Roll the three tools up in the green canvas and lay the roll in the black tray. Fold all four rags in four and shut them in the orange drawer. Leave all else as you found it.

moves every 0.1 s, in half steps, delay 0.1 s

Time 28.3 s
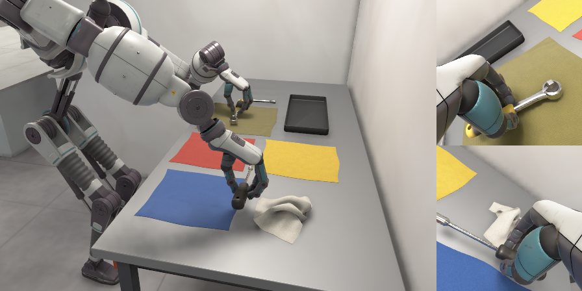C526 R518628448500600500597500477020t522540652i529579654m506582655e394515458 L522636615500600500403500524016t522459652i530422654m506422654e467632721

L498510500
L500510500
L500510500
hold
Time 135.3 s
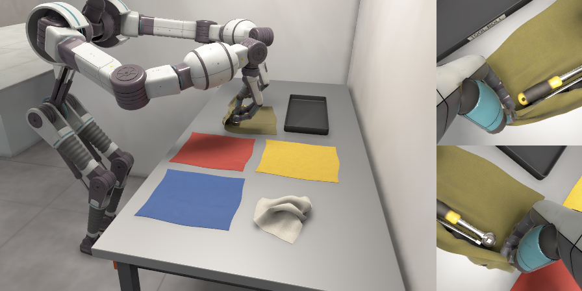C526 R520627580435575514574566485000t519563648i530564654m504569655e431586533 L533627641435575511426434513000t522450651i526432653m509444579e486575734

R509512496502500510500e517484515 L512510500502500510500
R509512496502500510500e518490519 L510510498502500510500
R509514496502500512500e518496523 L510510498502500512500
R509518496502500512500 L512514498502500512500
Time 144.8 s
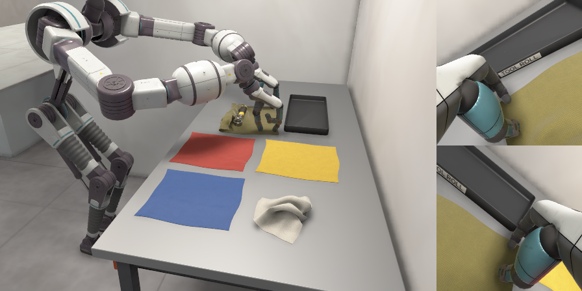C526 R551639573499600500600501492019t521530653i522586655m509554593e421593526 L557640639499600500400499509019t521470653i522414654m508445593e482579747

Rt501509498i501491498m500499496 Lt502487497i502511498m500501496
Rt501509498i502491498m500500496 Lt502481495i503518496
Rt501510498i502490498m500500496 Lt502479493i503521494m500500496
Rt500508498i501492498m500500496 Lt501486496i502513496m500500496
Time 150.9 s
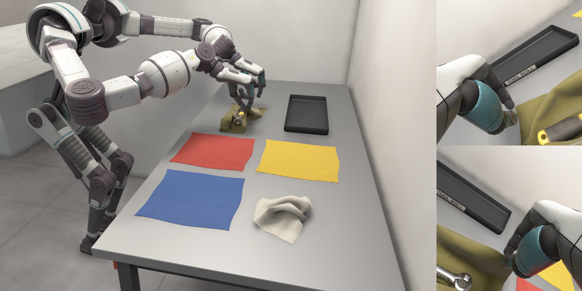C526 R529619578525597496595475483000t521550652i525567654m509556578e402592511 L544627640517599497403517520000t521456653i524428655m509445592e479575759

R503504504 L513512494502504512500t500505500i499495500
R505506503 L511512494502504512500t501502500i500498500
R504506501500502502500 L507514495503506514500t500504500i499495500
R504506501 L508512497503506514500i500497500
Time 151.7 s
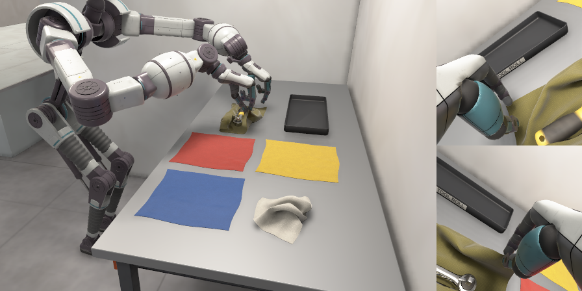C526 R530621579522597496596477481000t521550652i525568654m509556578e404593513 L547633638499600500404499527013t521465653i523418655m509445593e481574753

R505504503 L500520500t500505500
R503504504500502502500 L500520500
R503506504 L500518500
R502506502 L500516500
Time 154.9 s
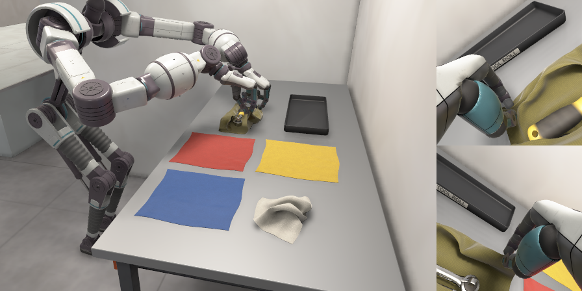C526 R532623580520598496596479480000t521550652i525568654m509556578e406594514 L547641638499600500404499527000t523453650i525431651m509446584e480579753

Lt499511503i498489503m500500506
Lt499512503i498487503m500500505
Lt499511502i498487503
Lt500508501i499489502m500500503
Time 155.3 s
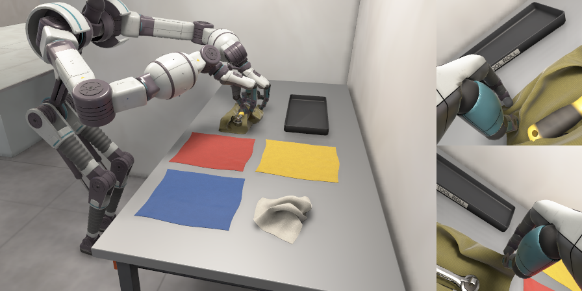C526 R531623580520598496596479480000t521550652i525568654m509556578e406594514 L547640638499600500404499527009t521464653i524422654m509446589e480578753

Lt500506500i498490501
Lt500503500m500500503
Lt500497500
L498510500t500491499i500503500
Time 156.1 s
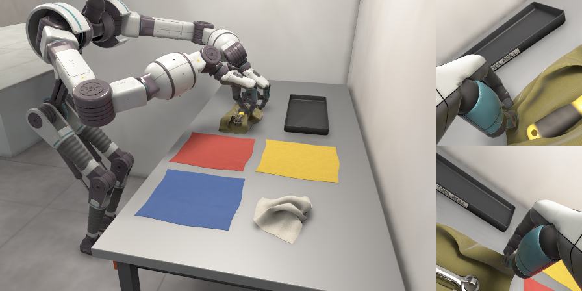C526 R532624580520598496596479480000t521550652i525568654m509556578e406594514 L546641638499600500404499527000t522451649i525431651m509446589e480579753

Lt500496499i500504499m500500496
Lt500496499i500504499m500500496
L498506500t500498500i500503500m500500496
L496506501t500497500i500504500m500500496
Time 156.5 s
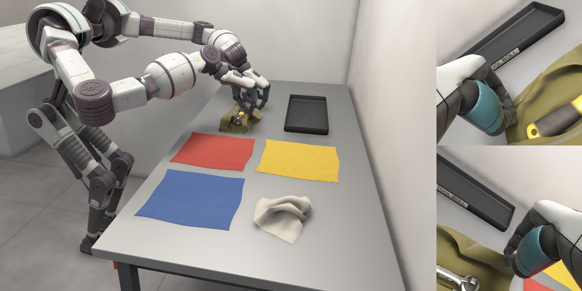C526 R531623580520598496596479480000t521550652i525568654m509556578e406594514 L546641638499600500404499527000t522450650i525430652m509446584e480579753

Lm500500496
Lt500497500i500503500m500499497
L498508502t500499500i500501500
Lm500498499
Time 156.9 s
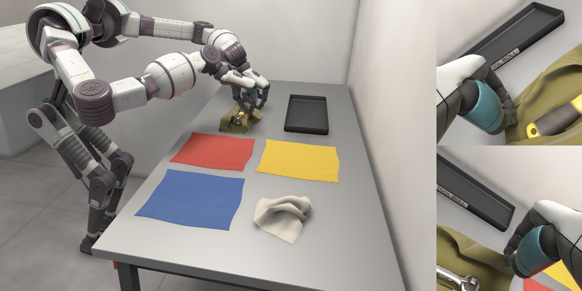C526 R531623580520598496596479480000t521550652i525568654m509556578e406594514 L546640638499600500404499527000t522451651i525431653m509445579e480579754

L496508501
L494508501t501489497i502510497m500500502
L492508503t503478491i504521491
Lt503474488i505526488m500500501
Lt503473488i505527488m500500499
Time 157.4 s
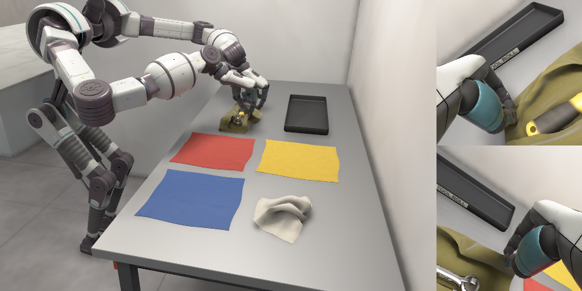C526 R532624580520598496596479480000t521550652i525568654m509556578e406594514 L545640638499600500404499527000t523450651i525431653m509445580e480579754

hold
Lm500500499
Lt503472487i505528487
hold
Lm500500499
Lt503471487
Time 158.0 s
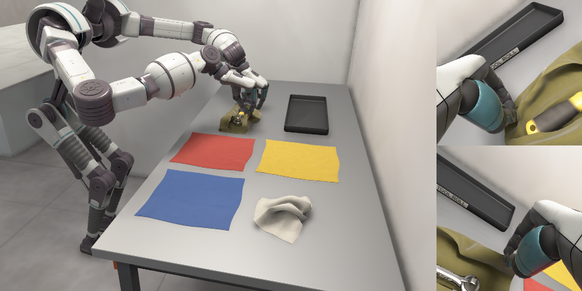C526 R531623580520598496596479480000t521550652i525568654m509556578e406594514 L545640639499600500404499527000t523450651i526432653m509444579e480579755

Li504528486
R500500500500500498500 L498504500e502494498
L498498498500500498500e500490502
R498498500500502498500 L498490498499500496500
R494498501500502498500 L498484498499500494500
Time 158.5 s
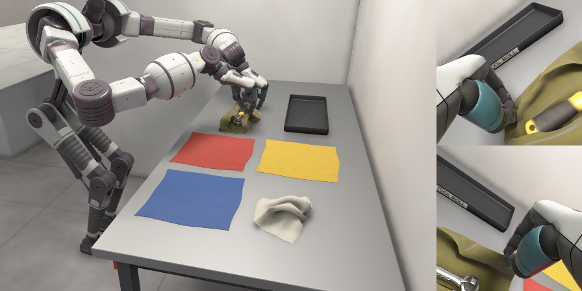C526 R532623580521598496596478480000t521550652i525568654m509556578e406594514 L545640638500600500404500527000t523450652i526432653m509444578e480578755

R492498501499502496500 L496482499499500494500
R490498502 L494482499499500494500
R490498502500500498500 L496482501499500494500
R490498502500500498500 L496484501499500494500
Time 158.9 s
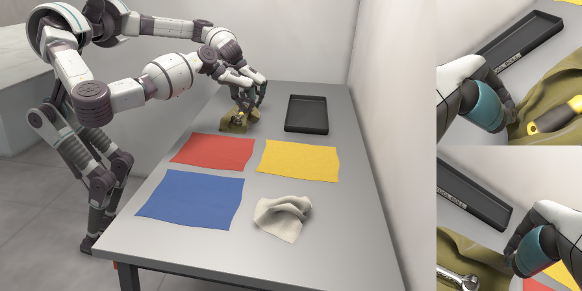C526 R530623580523597495595476479000t521550652i525568654m509556578e405594514 L544636638504600499404505527000t523450652i526432653m509444578e480577756

R488498502499502496500 L496486499
R488498502 L496486499497500496500
R486498501497502496500 L492486499497500492500
R484498501497500494500 L490486502498500488500
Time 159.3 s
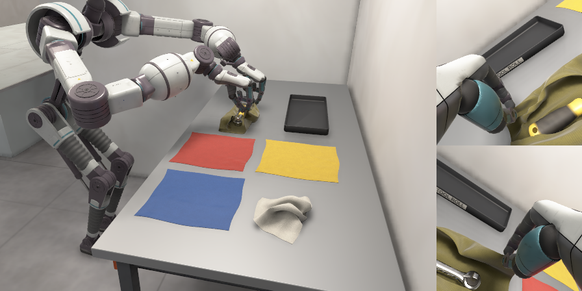C526 R528622580525597495594474478000t521550652i525568654m509556578e403595513 L543633638508600497404508527000t523450652i526432653m509444578e479576757

R480498502499500492500 L486486503497500486500
R478498502499502492500e479500488 L484486503496500489500
R476498502499502492500 L482486503496500489500
R474498505499502492500 L480486504496500487500
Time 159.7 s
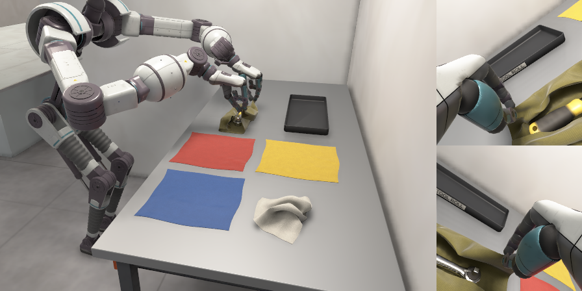C526 R524622581531595493592469478000t521550652i525567654m509556578e400595511 L541630638517598495405517527000t523450651i526432653m509444578e478577760

R474500503499502492500 L478492504496500487500t503471487e493502516
R474500505499502492500 L480494504498500488500
R474502505497500492500 L480496504498500488500
R474504505497500492500 L480500504496500489500
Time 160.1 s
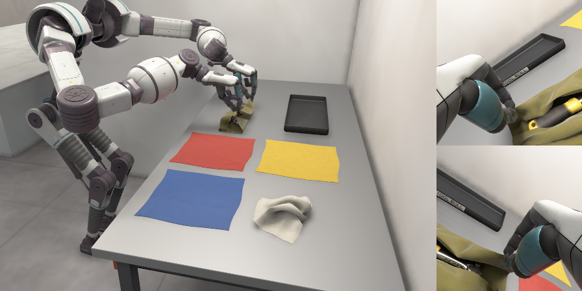C526 R519621582536593492590463477000t521550652i525567654m509556578e396597509 L537628639526596493407527526000t523450652i526432654m509444578e476577764

R474508503499502492500 L481504506496500487500
R474510505499502492500 L481502506496500487500
R474514505497502492500e480506493 L479504506498500488500
R475514507497502492500 L481502506498500488500
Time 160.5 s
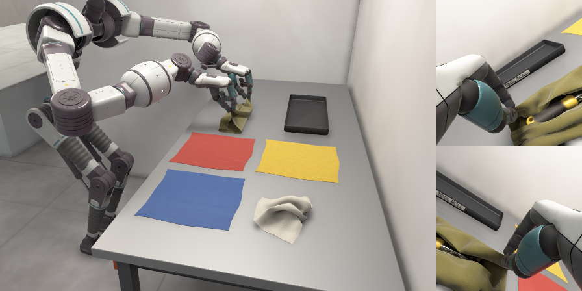C526 R513623582541591490588458477000t521550652i525567654m509556578e391599508 L533628640535593490410536525000t523450651i526431654m509444578e474580767

R476514504499502492500 L480504504496500487500
R476516504499500492500 L481506506496500487500
R478514504499500492500 L481506506498500488500e492510512
R479514506499502492500 L483506505498500488500e494508509
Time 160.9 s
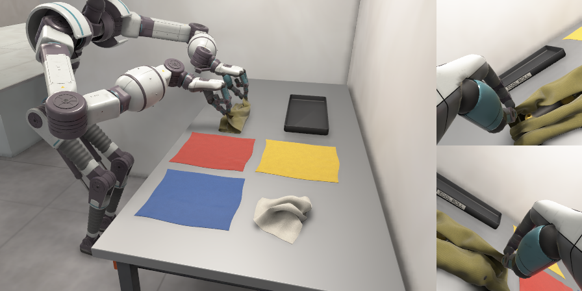C526 R509625583547588488585452478000t521550652i525567654m509556578e387601507 L530628641543589488414545524000t523449651i526431654m509444578e472584769

R480516504497502492500 L483508505496500491500
R480516504497502492500 L485510505496500491500t503471487
R482516503497502492500 L485510505498500490500
R482518503499502492500 L484512503498500488500
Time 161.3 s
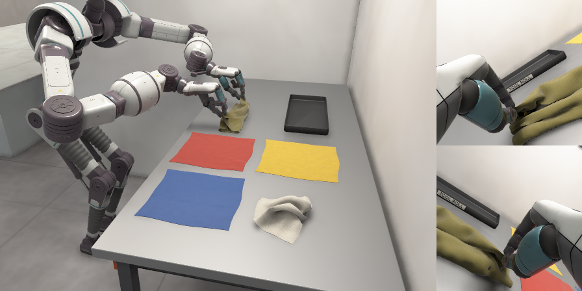C526 R505628584552585486581447477000t521550652i525568654m509556578e383604506 L526630642550586486418552523000t522449651i526431654m509444578e470586771

R482520501499500492500 L486514503496500489500
R484518503499500492500 L486514503496500491500
R488514502497500494500 L489510504499500492500
hold
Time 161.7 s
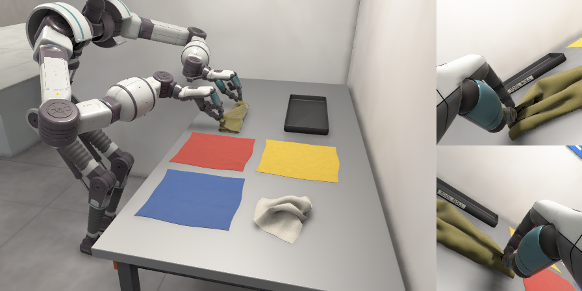C526 R501632584556581485578442478000t521551652i525568654m509556578e379607506 L523632642556582484421558522000t522449651i526431654m509444578e469590772

hold
hold
hold
hold
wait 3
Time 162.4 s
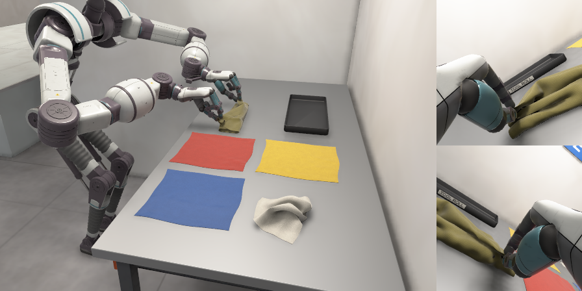C526 R501632584557581484578441478000t521551652i525568654m509556578e379608507 L523632643557581484422559522000t522449651i526431654m509444578e468591773

hold
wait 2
R498500500 L496500501
R494498501502500498500e500494498 L491500504
R492498501 L489500506500500498500
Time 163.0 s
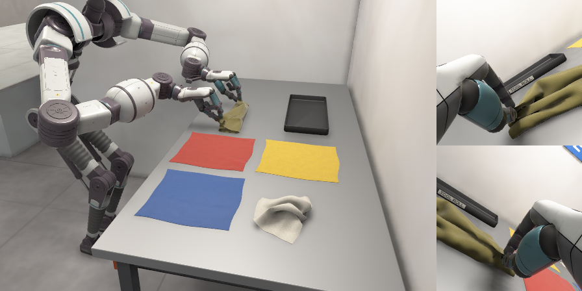C526 R501632584556581484578441478000t521551652i525568654m509556578e379608507 L523632643557581484422559522000t522449651i526431654m509444578e468591773

R492498499 L489498506e497496507
R494500499 L489498506e497494507
R494500499498500498500 L489498506e497496507
R492500501 L489502506500500500500
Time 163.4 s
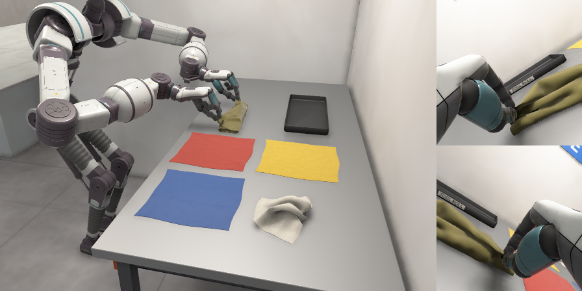C526 R500631584557580484577441478000t521551652i525568654m509556578e378607506 L521632644557580484423560522000t522449651i526431654m509444578e467591774

R492500501 L491500506500500498500
R492498499 L489498506
R492498499 L489500504
R492498499500502498500 L489500504
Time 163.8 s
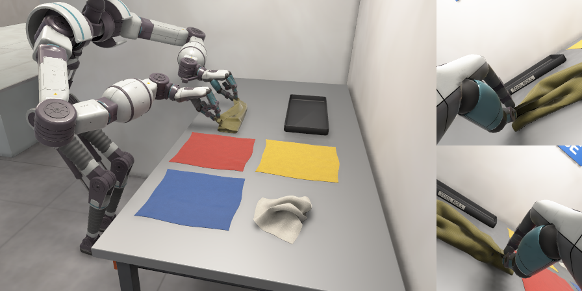C526 R498631585558580484577440479000t521551652i525568654m509556578e377607505 L519632645558580484423560522000t522449651i526431654m509444578e466591775

R494500501 L489500506500500498500
R494500501500500498500 L489498506
R494498501 L489498506
R492498499 L489498506
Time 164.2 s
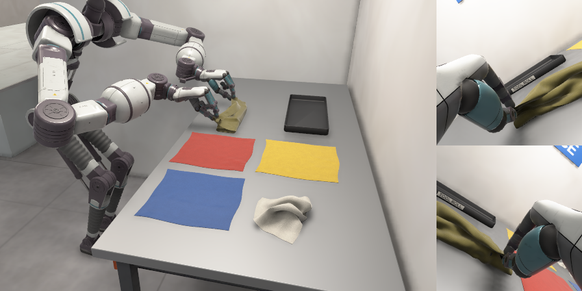C526 R497631585559579483576439478000t521551652i525568654m509556578e376607505 L516632646559579483424561522000t522449651i526431654m509444578e465592776

R492498499 L491500506500500498500
L494500503
hold
hold
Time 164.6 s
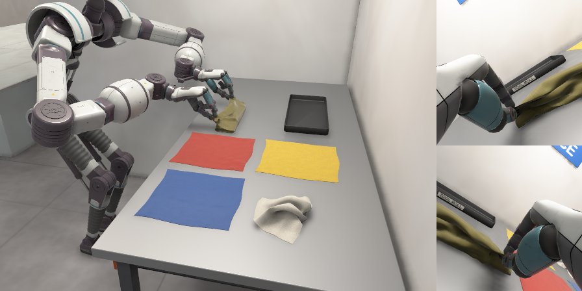C526 R495631584559579483576439478000t521551652i525568654m509556578e375607505 L514631647559579483424562522000t522449651i526431654m509444578e465592777

L500500500
hold
hold
hold
R498500500
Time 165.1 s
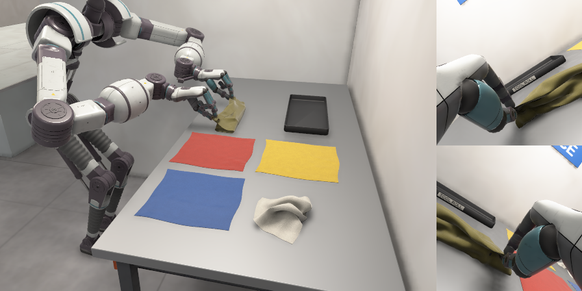C526 R496631585559579483576439478000t521551652i525568654m509556578e375607505 L514631647559579483424562522000t522449651i526431654m509444578e465592777

hold
hold
hold
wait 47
R498500500499500492500 L498500500497500494500e500500500
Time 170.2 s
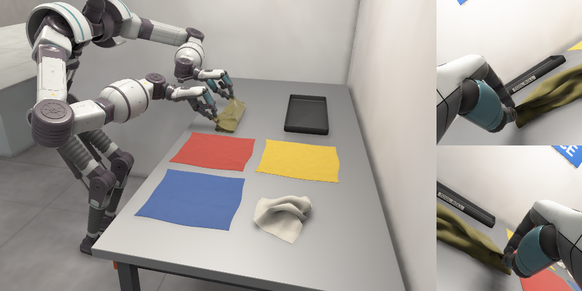C526 R495631585559579483576439478000t521551652i525568654m509556578e375607505 L514631647559579483424562522000t522449651i526431654m509444578e465592777

R496498501497500486500 L496500503496500487500
R494500501495500483500 L494500503495500485500
R496500501495500483500 L494500501495500485500i505530485
R496502501495500483500 L496500501495500483500
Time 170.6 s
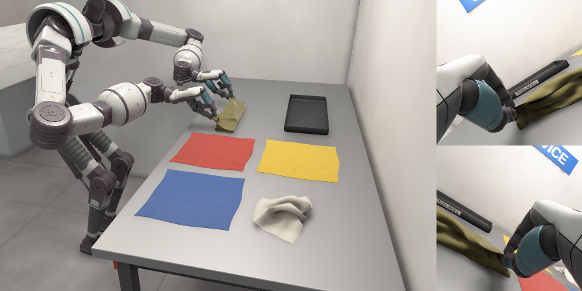C526 R495630585566573482570431480000t521551652i525568654m509556578e373609505 L514631647566573481430568520000t522449651i526431654m509444578e464594778

R496502501495500483500 L496500501495500483500
R496500501495500483500e492510503 L496502503495500483500
R496500501495500485500 L496500501495500483500
R498500500495500485500 L496500503495500483500e495512497
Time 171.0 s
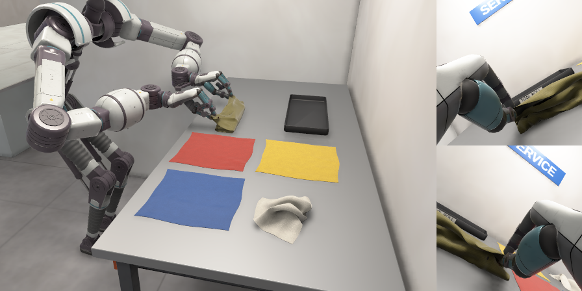C526 R494630585574564479561423483000t521551652i525568654m509556578e370612506 L513631647574564478439577518000t521449651i525431654m509445578e462598778

R496502501497500482500 L496502501495500485500
R496500501497502482500 L496502503495500485500
R496502501495502483500 L496502501495500483500
R498500500495500485500 L498500500495498483500
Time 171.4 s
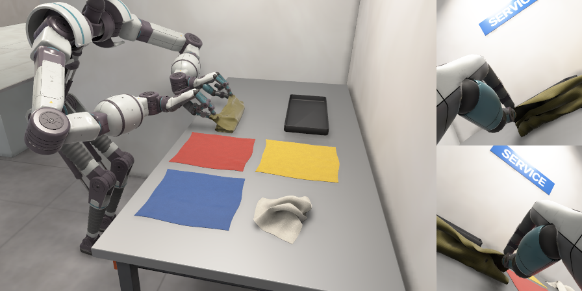C526 R494629585581554477552416485000t521550652i525568654m509556578e368614507 L513630648581554477448584515000t520448651i525431654m509445578e461600778

R498502500495500483500 L498502500495500483500
R498502498495500483500 L496500501497500482500
R496502501495500485500 L496502503497500484500e499508496
R498500500498500490500 L498500500496500491500
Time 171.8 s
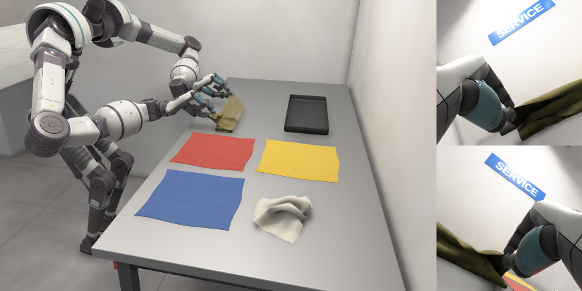C526 R494629585587543475542410488000t521550652i525568654m509556578e367617508 L513630648587543475458590512000t520448651i525430654m509445578e460604777

R500502500
hold
hold
hold
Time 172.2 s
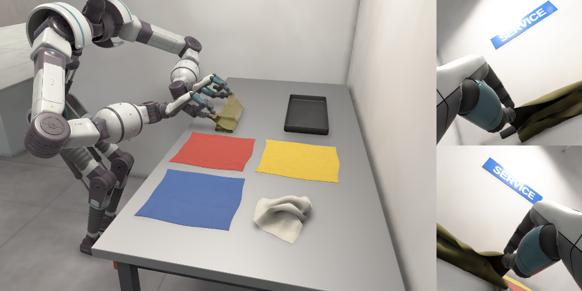C526 R494629585588541475539409489000t521551652i525568654m509556578e367619509 L513630648588541475461591511000t520448651i525431654m509445578e460605776

L498500502
hold
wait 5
R498504500501500508500 L500504500504500509500
R498510500505500517500e505486493 L498508498505500517500
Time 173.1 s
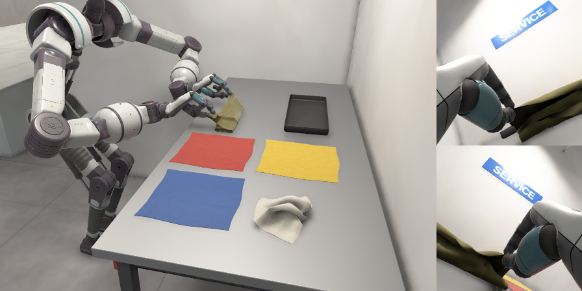C526 R494629585588541475539409489000t521551652i525568654m509556578e367619509 L512630648588541475461591511000t519448651i525431654m509445578e460605777

R498510500506500521500 L498510498506500521500
R498512502506500523500 L496512501506500523500
R498510502506500523500 L498510500506500523500
R498508502506500523500 L498508500506500523500e509478502
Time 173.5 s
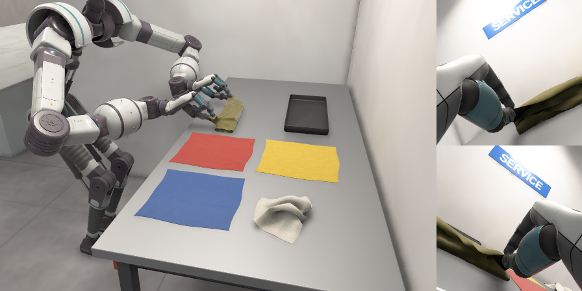C526 R493632585581553477551415485000t521551652i525568654m509556578e367616508 L512632648581553477449585514000t519448651i525431654m509445578e460603777

R498508500506500523500 L500506500508500521500
R498506500506500523500 L500506500508500521500
R500506500506500521500 L498506500506500523500
R500504500506498521500e513478492 L498504500506500523500
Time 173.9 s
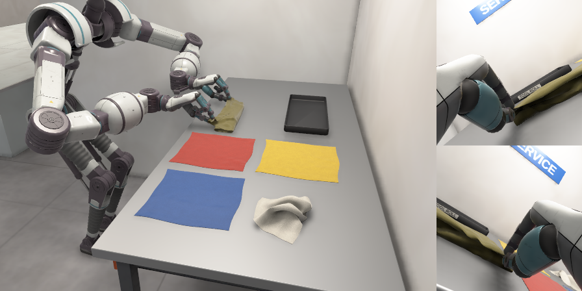C526 R493635585572567479564425482000t521551652i525568654m509556578e369614507 L511635648572566480436575518000t519448651i525431654m509445578e462599778

R498504500508500523500 L500504500506500523500
R500502500506500523500 L502502500506500523500
R500504500506500523500 L500502500506500523500t507472487e511472496
R502500500506500523500 L500500500508500523500
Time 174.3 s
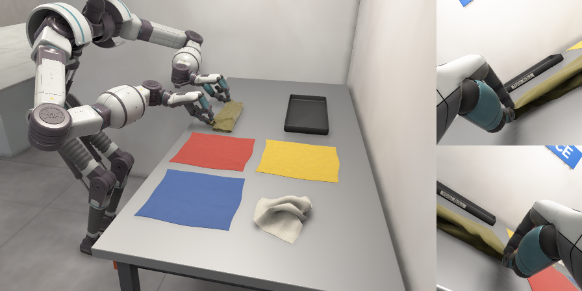C526 R492636586560578483575437479000t521551652i525568654m509556578e372610505 L511636648560578483425563521000t518448651i525431654m509445578e463596778

R500500500506500523500 L500500500506500523500
R500500500506500521500t505529487i506470486 L500500500506500521500i506529486
R500498500504500513500t504521491i504477490m500500502 L500498502504500513500t506480492i504522491m500500502
R498498500t502505498i501492497m500498508 Lt504496499i501508498m499501509
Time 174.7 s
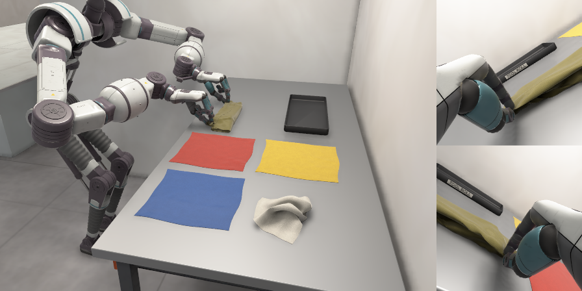C526 R492637586547587487584451476000t521551651i525568654m509556578e375607505 L510637648547587487416549523000t518448651i525431654m509444578e465591777

Rt500492501i498505500m500499510 Lt503508502i499496501m499500509
R498500498t499490502i495507501m499501509 L498498500t503510502i499494501m499501511
Rt501490502i497507501m499500507 Lt504510502i499493501
Rt500495501i498503501 Lt501505501
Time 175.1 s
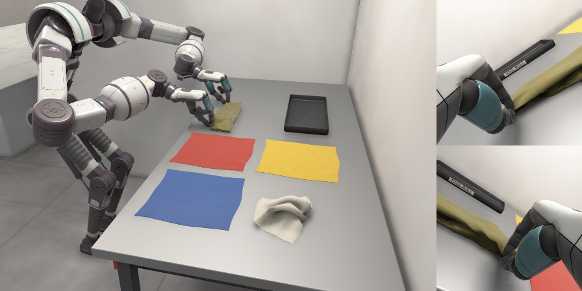C526 R491637586546588487585453476000t521545652i525572654m509555588e375606505 L510637648545588488415547524000t521454653i524428655m508445589e465590777

Rt500499500i499500500m500500502 Lt500501500i500499500
Rt500499500i500500499m500500501 Lt499500500i500499500
R498500500t500498500i500502500 L498500502t500502500i500498500
R496498501t500499500i500501500 L496500503t500501500i500499500
R492496501t500498500i500503500 L494496503t500503500i500498500
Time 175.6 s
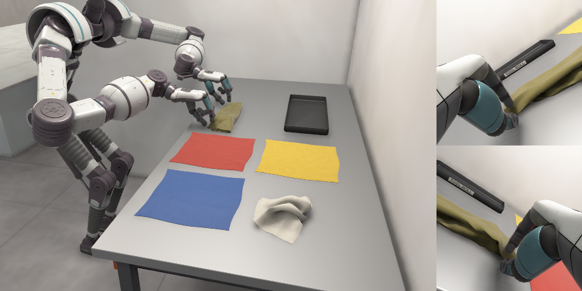C526 R491637586546588487585453476004t521540653i524575655m508555593e375606505 L510637649545588488415547524004t521459653i524424655m508446593e465590777

R490492502i500501500 L491492504t500501500
R486488501t500498500i500502500e497488494 L487488504t500502500i499497500
R486484501 L485486507t500501500i499499500
R486482503t500499500i499502500 L489482506t500502500i499498500
